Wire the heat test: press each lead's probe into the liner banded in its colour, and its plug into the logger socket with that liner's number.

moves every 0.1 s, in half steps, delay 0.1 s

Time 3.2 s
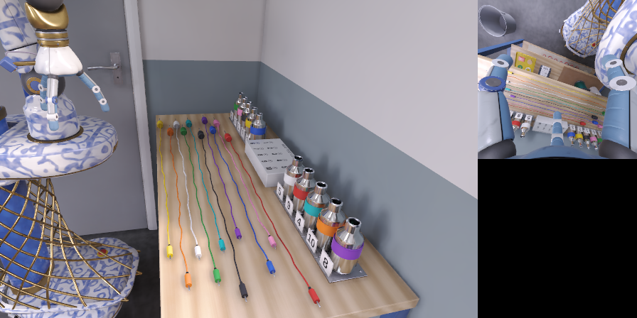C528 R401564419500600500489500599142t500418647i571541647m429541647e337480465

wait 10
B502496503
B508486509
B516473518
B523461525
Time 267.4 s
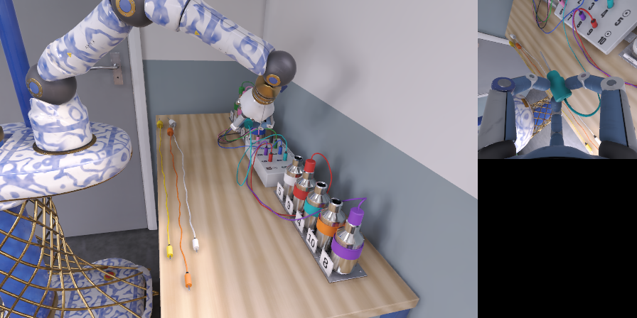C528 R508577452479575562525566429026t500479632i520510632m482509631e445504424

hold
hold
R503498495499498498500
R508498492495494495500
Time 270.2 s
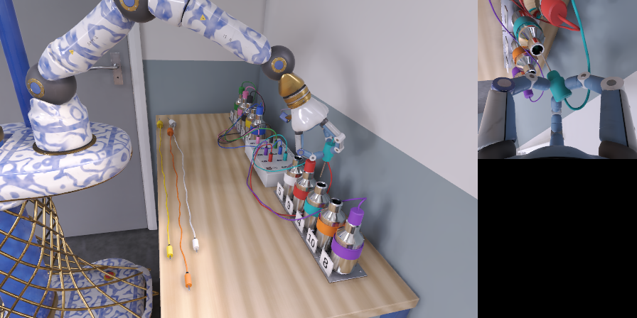C528 R559579414560579490580441512026t500479632i520510632m482509631e445502429

hold
R498512499493500494500
R498524499488500491500
R498532499489500493500
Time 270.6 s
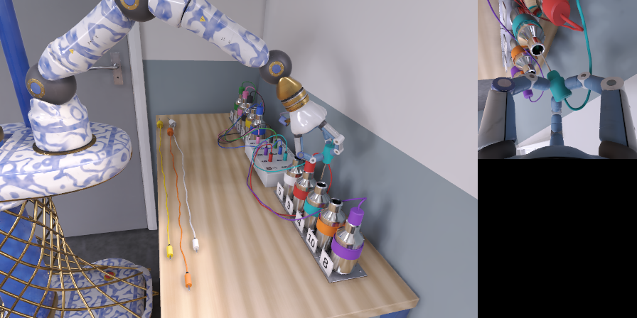C528 R559581414562577488578439514026t500479632i520510632m482509631e445501430

R499538498
R499540498
R498540499
R498534501
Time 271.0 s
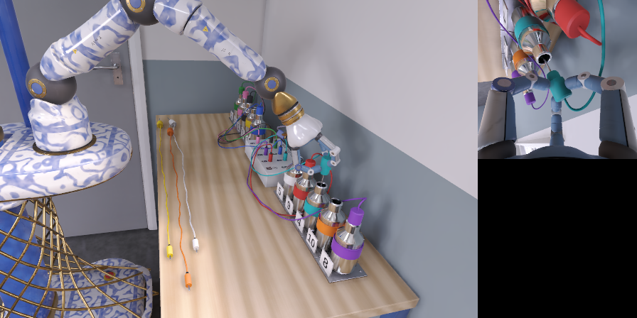C528 R559589414564575485577438516026t500479632i520510632m482508631e447503433

R498528501
R500522500
hold
R501510498
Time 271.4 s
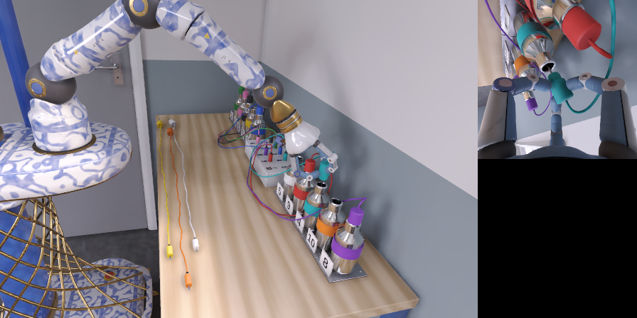C528 R558593414565575485576437516025t500481630i519512632m482508631e449505433

hold
Rt500502499i492493496m508498497
R500504500t500501500i497497499m503499499
R500498500t500499500i500500501m499500500
Rt500498500i501500500m499501500
Rt500498500i501501500m499501500
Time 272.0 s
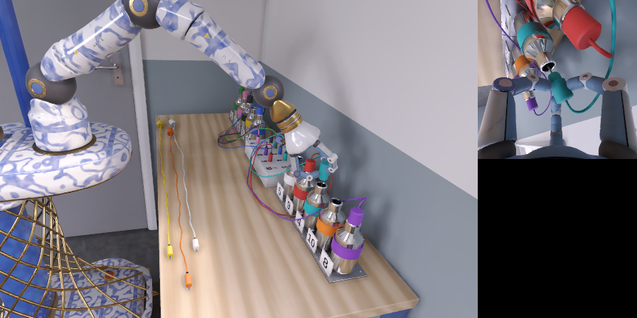C528 R558592414564575485577438516027t500481631i520513632m481508631e449505433

R502496499500500506500t500497500i502501500m499502500
R505492497502500515500t500495500i503502500m496503500
R505490497506500518500t500494501i504502500m496504501
R503490497506500518500t500495502i502500500m497504501
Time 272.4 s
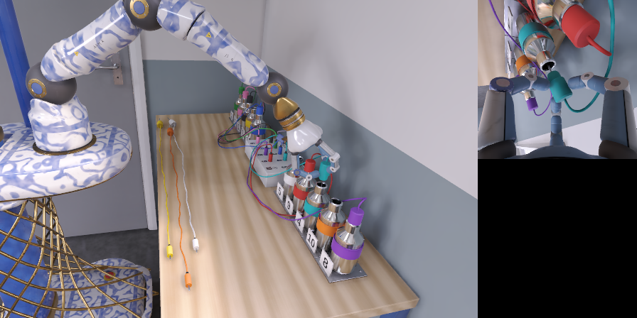C528 R559592414560579486580442516032t500477631i522514632m479510631e449506432

R501492498
hold
R500500500
Rt500504500i498499500m502499500
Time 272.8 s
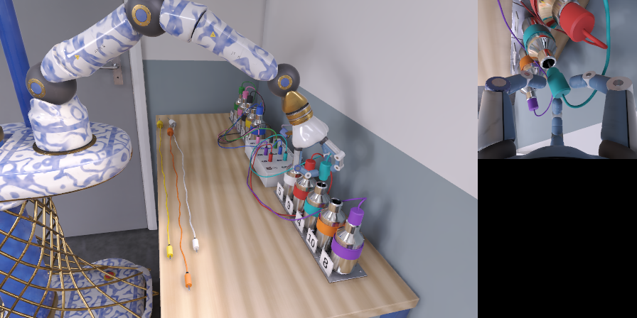C528 R559590413553584488584448514040t500473633i524514632m476513632e451509430

Rt500507500i496497500m504498500
Rt500506500
Rt500501500i496497500m504498500
Rt500498499i500500499m504498500
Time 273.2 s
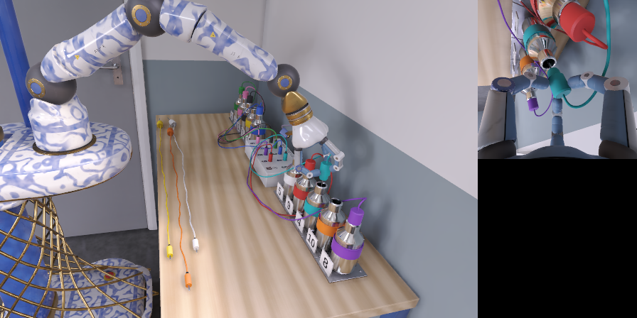C528 R559591413553584488584448514033t500477633i522513633m479512632e451509430

Ri500500499m504498500
Rm504498500
Rt500499500m504498500
Rm501500500
Rt500509496i488493493m511494492
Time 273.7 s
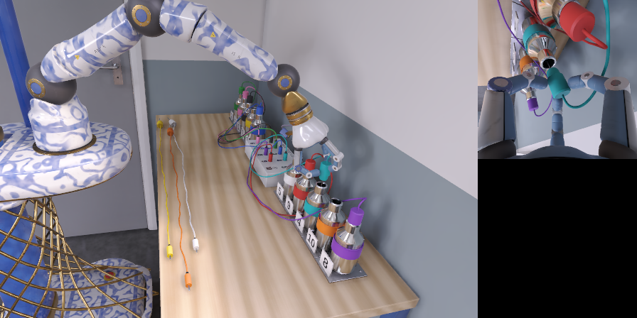C528 R559591413553584488584448514031t500475632i523513632m484509633e451509430

Rt500518489i477486482m521488481
Rt500524484i471483473m527484471
R502498501500500500500t500521487i474485478m524486477
Rt500523485i472484476m525486475
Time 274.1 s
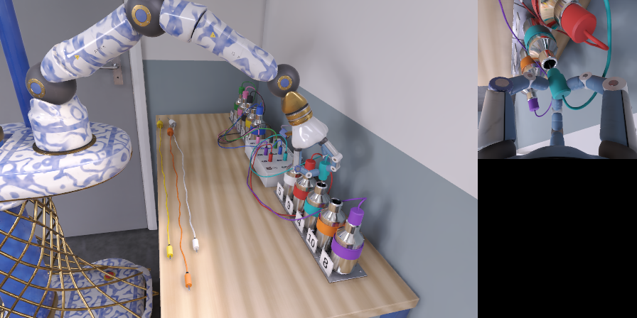C528 R559591413553584488585449514026t500477631i520512631m486507630e451509430

Rm525487476
hold
Ri473483476
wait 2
R507498498
R511500499
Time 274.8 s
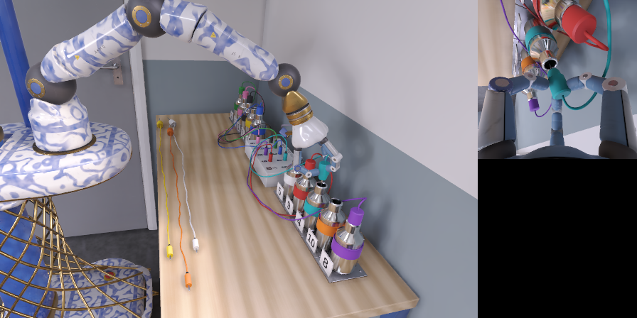C528 R558591413552585488585450514025t500477631i520512631m486507630e451509430

R511506499
R508516500
R506526500
R506534500
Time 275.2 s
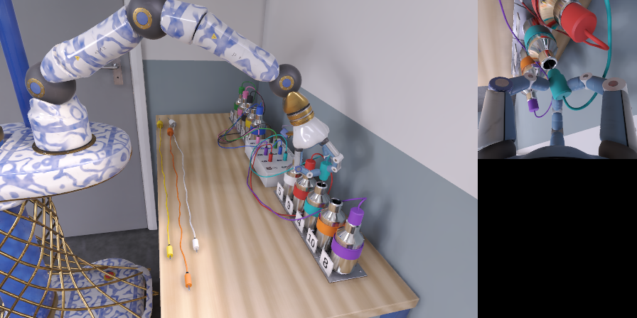C528 R559591413552585488585450514025t500478630i520514631m486508631e451510429

R506542500t500520488m526485475
R506542500
R506538502
R506536502t500518492i474479475m526488476
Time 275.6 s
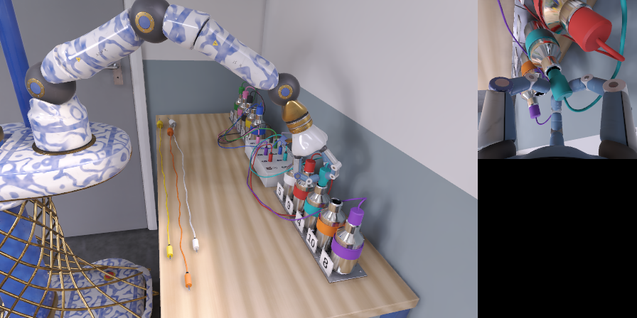C528 R559597413552584488585449514024t500480627i519516631m486506630e453512429

R506538500
R506538500
R508530500
hold
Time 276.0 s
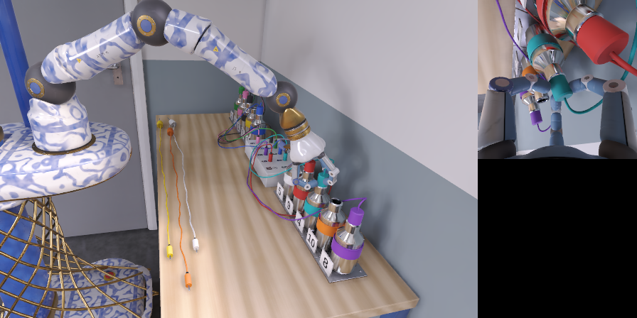C528 R559600413553584488585449515024t500480627i518517631m485506630e453514429

hold
R508514500
R508504500t500513495i479484484m521490483
R508500500t500505498i491493496m508496495
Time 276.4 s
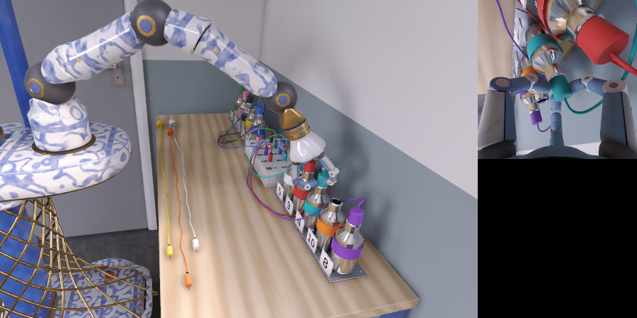C528 R559600413553584488585449515024t500480627i518517631m485505630e453514429

Rt500500499i499500500m500501500
Rt500499499i500501500m499502500
Rt500499499i501502500
Rt500499501i501501500m499503500
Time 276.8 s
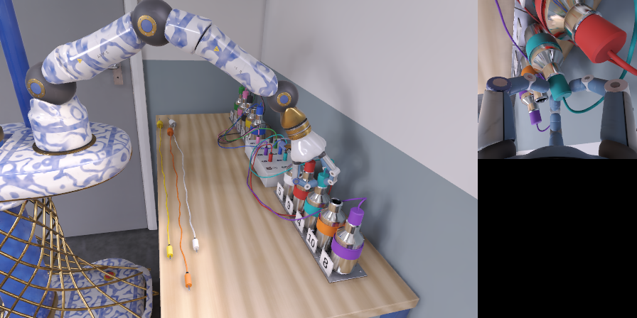C528 R559600413553584488585449515027t500478626i519517632m484505631e453513429

Rt500496502i504502500m495505500
Rt500493505i505499500m490508501
Rt500491506i505498501m492507502
Rt500495505i503497501
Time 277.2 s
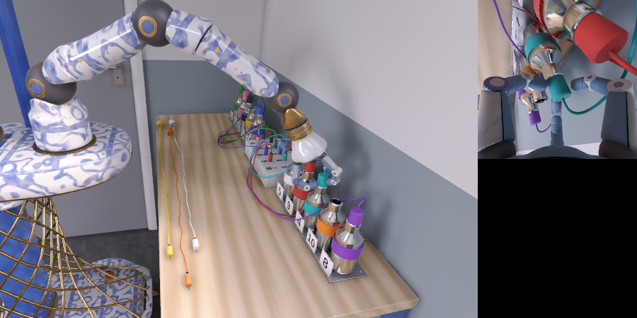C528 R560600413553584488585449514037t500474629i523518632m478511631e454514430

Rt500495504i501498501
Rt500501501i500498500
R498496501i500499500
R489478503
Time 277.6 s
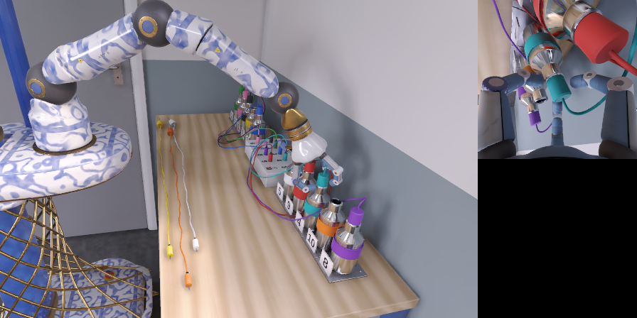C528 R560600413553584488585449514043t500469633i525515633m475514632e454514430

R481460503i498498500m502499500
R468448502t500506500i496497500m504498500
R458450501497496503500
R447470496489484511500i496497500m504498500
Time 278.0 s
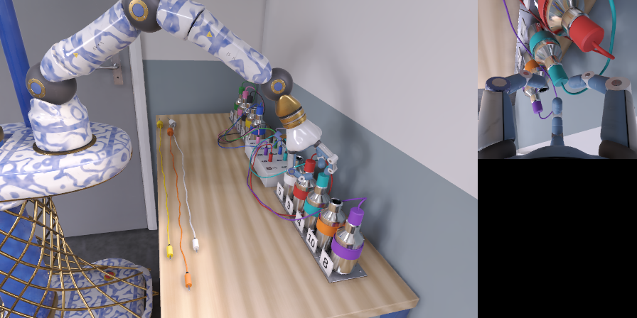C528 R554592414553584488584448515037t500473633i523513633m477513633e449506430

R437496487480472520500t500501500i499500500m501500500
R428514483475466524500t500504497i492495496m508495496
R422522481475464524500t500501500i499499500m502499500
R418526480474462526500t500504498i493496497m506496497
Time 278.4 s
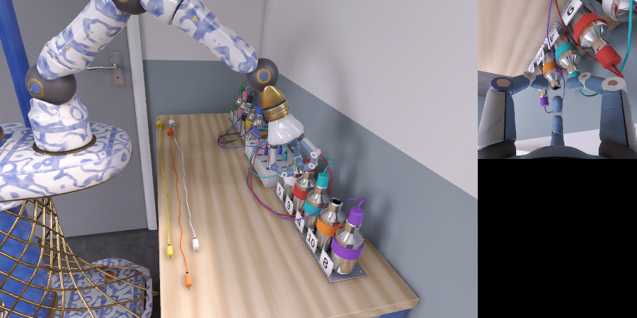C528 R540591411544588485585465540027t500478632i518510631m482510631e442498429

R417528478474462526500t500511494i486492491m514492491
R417528478472464526500t500500501i502501502m498501502
R416526480472464526500
R418526482472464526500i510506506e482484506
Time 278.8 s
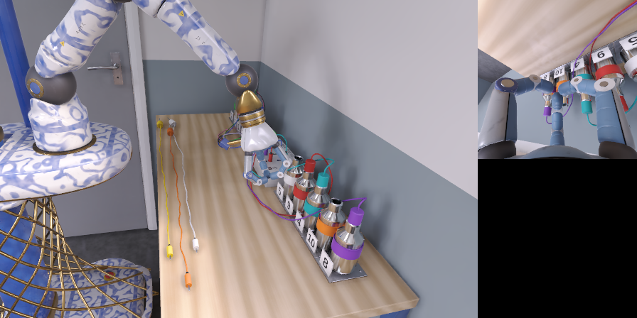C528 R521598406533592477573491567013t500483630i512506629m488507629e437492429

R418528480472464526500i505503502m495503502e484486506
R419528478474462526500t500499500e488486515
R418526480474462526500e490488522
R416526480472464526500
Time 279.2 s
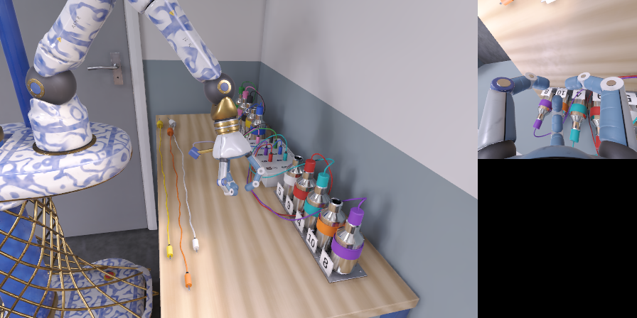C528 R502604401523591467550518585028t500478633i519511633m481511633e433489432

R418528480472464526500
R424532482472464526500
R434540482472464526500
R451552483472466526500
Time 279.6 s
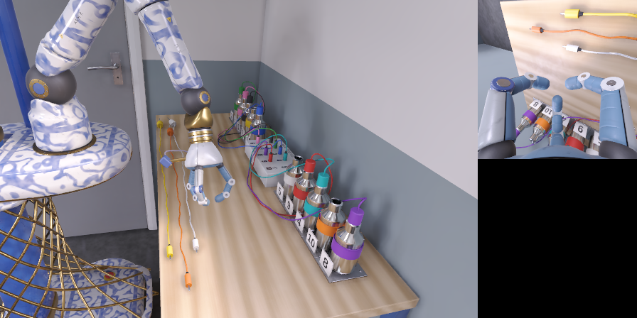C528 R485610397518587454519543588028t500478632i519511633m481511633e432487439

R469562483475466524500
R485566488478468521500e560560541
R496562491479472517500e554562529
R502546494484480512500e539550519
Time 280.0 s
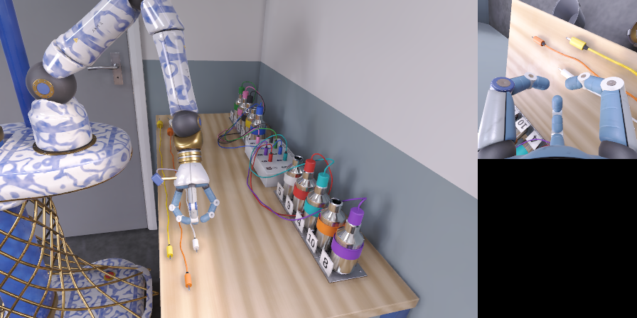C528 R479624393516580443489559580028t500478633i519511633m481511633e443497448

R501528496492488508500e522530510
R501512498
hold
hold
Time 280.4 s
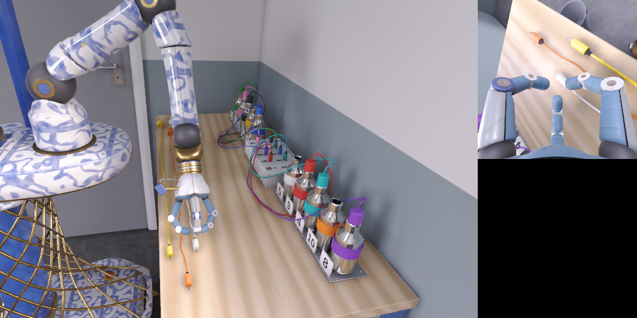C528 R479629392516578440479563575028t500478633i519511633m481511633e448504451

hold
R495508509500502500500
R493516519500506500500
R496520514
R500522500
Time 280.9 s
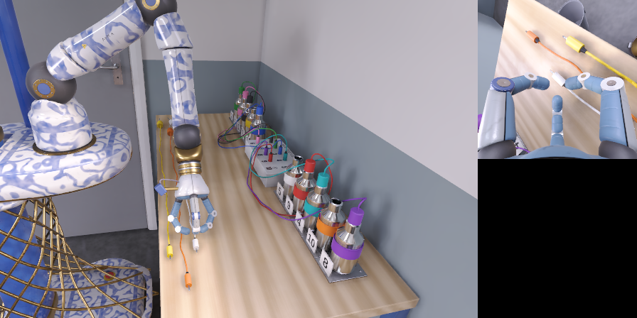C528 R479631394515578439481563576028t500478633i519511633m481511633e449506452

R502520492
R503516490t500503500i497499500m502499500
R502510494t500506500i495498500m504498500
R501506498i496498500
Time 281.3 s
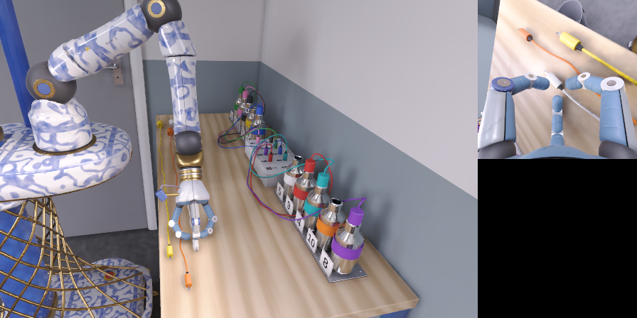C528 R479635393515578439482563576027t500478633i519511633m481511633e452510452

Rt500504500i496498500m504497500
R501504498t500503500i496499500m504498500
R501504498t500503500i496499500m504498500
Rt500504500i496499501m505498500
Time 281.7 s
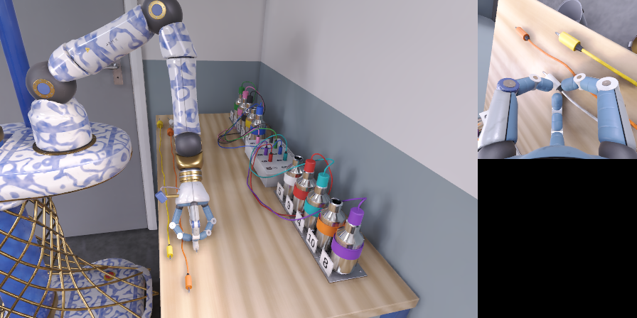C528 R479636393515578439481562576016t500484633i514507632m485508633e452510452

R502502501498500499500t500504500i496499501m505498500
Rt500504500i496499501m505498500
Rt500499500i495499500m501500500
Rt500501499i496500498m503499498
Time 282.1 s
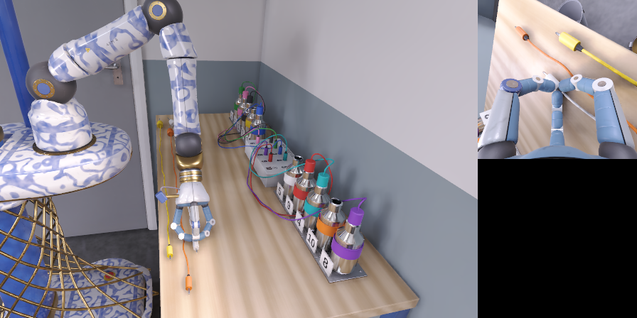C528 R479636393515578439482563575008t500488633i511505633m490506633e452510452

R501504498t500504498i494498496m506497496
hold
hold
hold
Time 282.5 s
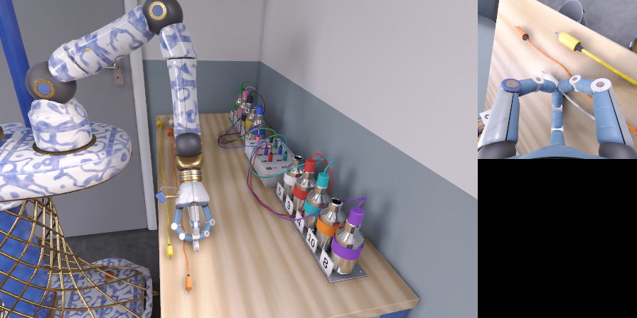C528 R479636393515578439482563575006t500489632i510504633m490506633e452511452

hold
R500492500t500502499i494498496m506497495
R499478502t500503499i493497495m508496494
R498462508i492497495
